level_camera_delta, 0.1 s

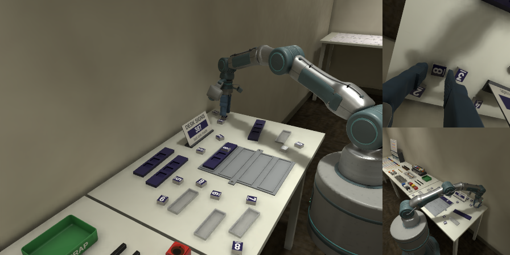R 161 640 1472, -6 99 -13, -42 -15 -90, 40. Base. Camera 678, 0 44 90, 100 1 0

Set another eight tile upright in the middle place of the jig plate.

R500500499 B500500500
